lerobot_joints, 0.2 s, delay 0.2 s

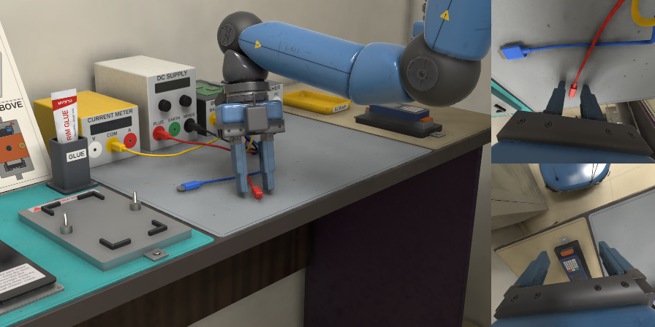R joints -19 9 106 0 -115 19, 453 -86 102, 0 0 -100, 0 100 0, 94. L joints 16 9 88 -11 -113 143, 414 350 18, -29 10 -95, -31 -95 0, 31. Torso joints 792. Base. Camera -398 921 400, 78 -53 -33, -56 -83 0
{"right_j1.pos": -19.2, "right_j2.pos": 8.7, "right_j3.pos": 106.4, "right_j4.pos": 0.0, "right_j5.pos": -115.2, "right_j6.pos": 19.2, "right_grip.pos": 100, "left_j1.pos": 15.8, "left_j2.pos": 9.3, "left_j3.pos": 88.5, "left_j4.pos": -10.8, "left_j5.pos": -112.5, "left_j6.pos": 143.1, "left_grip.pos": 33, "t1.pos": 792.3, "forward.pos": 0.0, "left.pos": 0.0, "turn_left.pos": 0.0}

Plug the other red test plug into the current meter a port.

{"right_j1.pos": -19.2, "right_j2.pos": 8.7, "right_j3.pos": 106.4, "right_j4.pos": 0.0, "right_j5.pos": -115.2, "right_j6.pos": 19.2, "right_grip.pos": 100, "left_j1.pos": 15.8, "left_j2.pos": 9.3, "left_j3.pos": 88.6, "left_j4.pos": -10.8, "left_j5.pos": -112.6, "left_j6.pos": 143.1, "left_grip.pos": 0, "t1.pos": 792.3, "forward.pos": -0.2, "left.pos": 0.0, "turn_left.pos": 0.0}
